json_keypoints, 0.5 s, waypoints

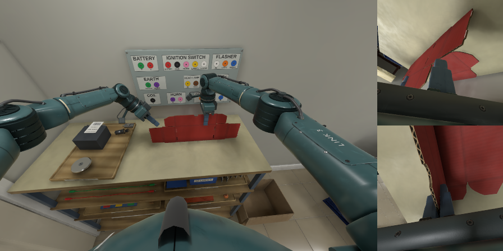R 609 -128 127, -12 1 -99, 99 1 -12, 3. L 608 118 137, 1 -58 -82, 89 38 -26, 0. Base. Camera 108 -5 553, 75 -6 -66, -7 -100 0
{"right": {"points": [623.4, -129.6, 246.2, 597.3, -128.5, 128.6, 620.1, -128.3, 125.7]}, "left": {"points": [606.5, 186.8, 234.7, 616.4, 121.5, 134.1, 598.7, 113.8, 139.3]}, "base": [0.0, 0.0, 0.000]}

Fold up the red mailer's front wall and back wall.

{"right": {"points": [594.0, -130.2, 237.7, 574.5, -130.9, 118.8, 594.5, -130.7, 117.3]}, "left": {"points": [606.6, 196.1, 241.1, 615.0, 132.3, 139.3, 599.7, 121.5, 146.8]}, "base": [0.1, -0.5, 0.000]}
